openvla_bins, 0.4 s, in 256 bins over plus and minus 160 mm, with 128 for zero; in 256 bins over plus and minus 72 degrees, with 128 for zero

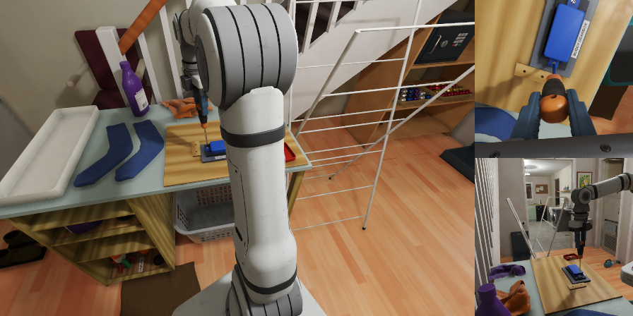R -112 -156 676, 1 72 70, 57 57 -60, 27. Camera 567, 0 -71 -70

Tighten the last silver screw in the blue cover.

129 128 128 127 70 72 41
